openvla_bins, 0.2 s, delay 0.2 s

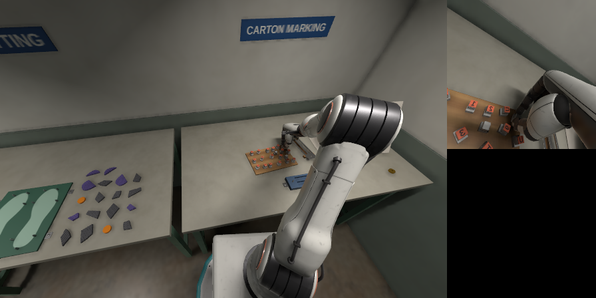R 367 -27 953, 0 66 75, 0 -75 66, 0, tips 21 52 176, 23 81 178, 9 62 102, -14 57 91, -30 56 82. Base. Camera 729, 0 -67 -74

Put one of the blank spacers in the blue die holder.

128 123 106 128 127 127 0 128 128 128 128 128 128 128 128 127 128 129 126 127 129 127 128 128 128
